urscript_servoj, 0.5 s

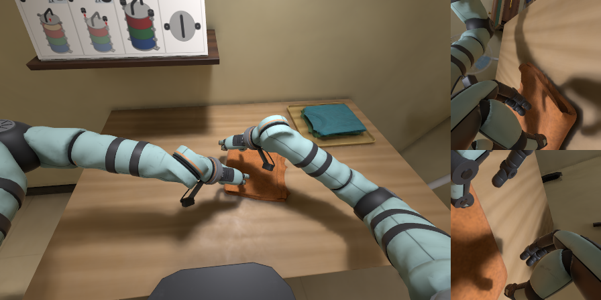R joints 46 37 -35 111 68 -79 -8, 528 -75 848, 46 -9 -88, 19 98 0, 40, tips 13 13 105, 18 65 106, 3 66 105. L joints 87 41 -87 120 55 -48 19, 412 -55 849, 46 -8 -89, 18 98 0, 40, tips 13 -13 104, 17 -65 106, 4 -66 105. Torso joints 199. Base. Head -5 42. Camera 170 -8 1311, 61 -7 -79, -9 -100 2
servoj([0.8024, 0.6500, -0.6151, 1.9415, 1.1824, -1.3708, -0.1358]) # right
rq_move(130) # right
set_thumb([0.013, 0.013, 0.105]) # right
set_index([0.018, 0.065, 0.106]) # right
set_middle([0.003, 0.066, 0.105]) # right
servoj([1.5123, 0.7162, -1.5253, 2.0936, 0.9620, -0.8316, 0.3396]) # left
rq_move(129) # left
set_thumb([0.013, -0.013, 0.104]) # left
set_index([0.017, -0.065, 0.106]) # left
set_middle([0.004, -0.066, 0.105]) # left
set_torso([0.199])
set_base([0.000, 0.000, 0.0000])
set_head([-0.0883, 0.7333])

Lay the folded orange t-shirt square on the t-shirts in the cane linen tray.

servoj([0.7881, 0.6207, -0.6351, 1.9355, 1.1084, -1.3492, -0.1435]) # right
rq_move(129) # right
set_index([0.018, 0.066, 0.106]) # right
set_middle([0.004, 0.066, 0.105]) # right
servoj([1.4573, 0.7477, -1.5240, 2.1137, 0.8795, -0.8198, 0.3252]) # left
set_thumb([0.013, -0.013, 0.105]) # left
set_base([0.000, 0.000, 0.0002])
